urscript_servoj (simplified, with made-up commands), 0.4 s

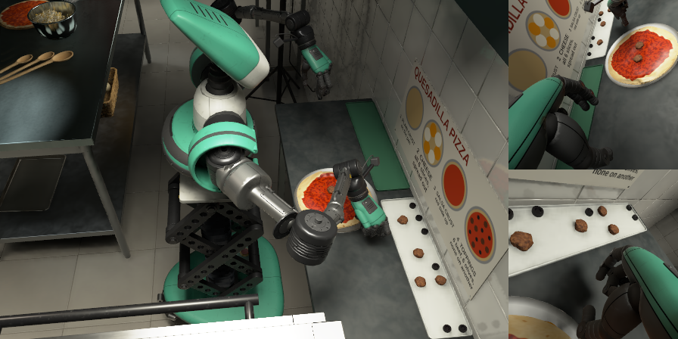R joints 97 59 -111 124 49 -91 126, 441 -252 41, 5 4 -100, 58 -81 -1, 23, tips 16 20 107, 16 73 107, 6 43 74, -10 40 66, -22 39 59. L joints 114 89 -88 138 108 -67 -3, 330 190 236, 1 0 -100, -59 81 0, 62, tips 15 -8 124, 24 -85 125, 6 -86 125, -9 -40 66, -21 -39 59. Torso joints 308. Base. Camera 32 -1015 1162, 6 68 -73, 100 -9 -1
right: servoj([1.6997, 1.0343, -1.9419, 2.1629, 0.8473, -1.5935, 2.1934])
right: rq_move(194)
right: set_thumb([0.016, 0.020, 0.107])
right: set_index([0.016, 0.073, 0.107])
right: set_middle([0.006, 0.043, 0.074])
right: set_ring([-0.010, 0.040, 0.066])
right: set_little([-0.022, 0.039, 0.059])
left: servoj([1.9917, 1.5524, -1.5445, 2.4158, 1.8874, -1.1694, -0.0492])
left: rq_move(90)
left: set_thumb([0.015, -0.008, 0.124])
left: set_index([0.024, -0.085, 0.125])
left: set_middle([0.006, -0.086, 0.125])
left: set_ring([-0.009, -0.040, 0.066])
left: set_little([-0.021, -0.039, 0.059])
set_torso([0.308])
set_base([0.000, 0.000, 0.0000])

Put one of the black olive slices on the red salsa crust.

right: servoj([1.7372, 1.1927, -1.9741, 2.0021, 0.8247, -1.4235, 2.0489])
right: set_index([0.016, 0.073, 0.108])
right: set_little([-0.021, 0.039, 0.059])
left: servoj([1.9938, 1.5510, -1.5424, 2.4143, 1.8896, -1.1725, -0.0486])
left: rq_move(91)
left: set_index([0.024, -0.086, 0.125])
left: set_ring([-0.010, -0.040, 0.065])
left: set_little([-0.020, -0.039, 0.059])
set_torso([0.307])
set_base([0.000, 0.000, -0.0001])
